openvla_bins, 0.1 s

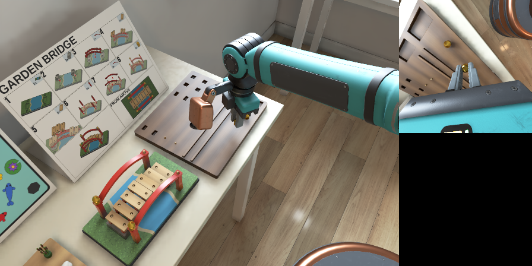R 104 -35 944, 0 61 79, 43 71 -56, 14. Camera 786, -1 -62 -79

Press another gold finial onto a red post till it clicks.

115 128 116 128 128 128 0
